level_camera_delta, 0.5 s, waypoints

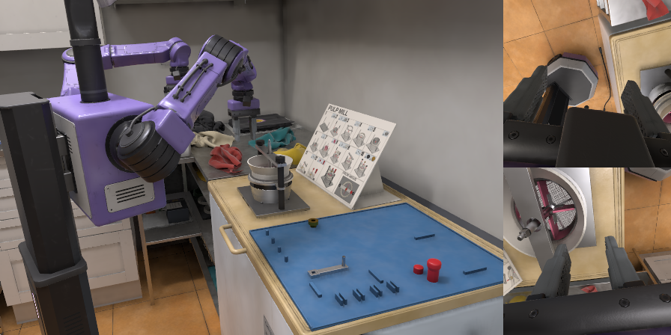R -36 339 1322, 0 100 0, -94 0 -33, 44. L -268 276 1536, 0 100 0, 99 0 -14, 94. Base. Camera 567, -1 32 95, 100 5 0

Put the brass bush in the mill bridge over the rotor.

R627515349501429500500 L500500500 B500500500
